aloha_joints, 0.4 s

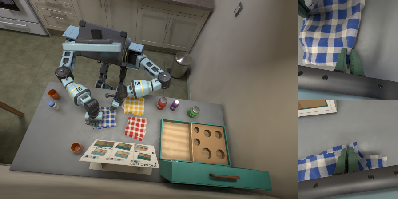R joints 131 -9 -90 53 -105 76 49, 670 104 20, 38 10 -92, 26 -97 0, 4. L joints 150 56 -112 126 -95 53 -15, 514 171 26, 35 -35 -87, -94 -11 -34, 10. Torso joints 226. Base. Camera 899 404 1111, -44 3 -90, -20 97 13
[2.621, 0.975, -1.947, 2.196, -1.658, 0.931, -0.263, 0.09, 2.285, -0.150, -1.565, 0.929, -1.827, 1.334, 0.851, 0.04, 0.226, 0.000, 0.000, 0.000]

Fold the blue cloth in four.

[2.616, 0.975, -1.949, 2.196, -1.662, 0.928, -0.262, 0.05, 2.331, -0.119, -1.573, 1.020, -1.798, 1.368, 0.927, 0.02, 0.228, 0.000, 0.000, 0.000]
